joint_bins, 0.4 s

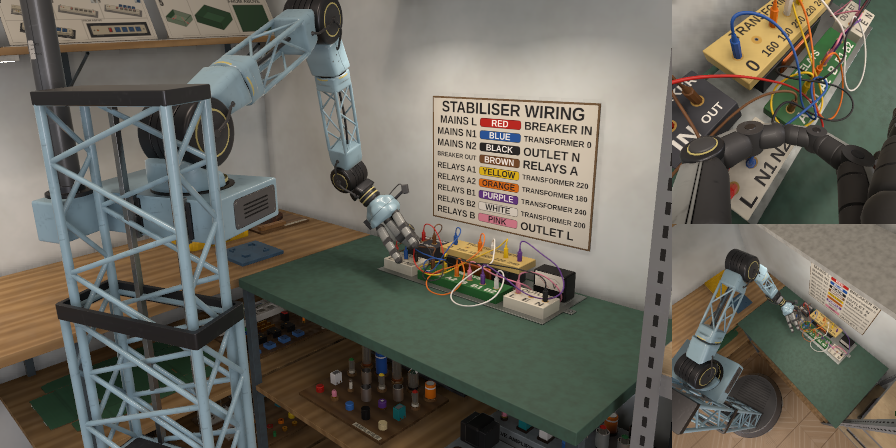R joints 5 61 4 100 101 -49 54, 713 -218 929, 3 -71 -70, -97 -18 14, 0, tips 0 -10 158, 30 120 161, 0 7 161, -30 120 161. Torso joints 706. Camera -857 -792 1505, 85 45 -29, 45 -89 -5

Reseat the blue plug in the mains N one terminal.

128 132 127 125 127 129 130 0 128 128 128 128 120 133 128 128 128 128 121 133 128
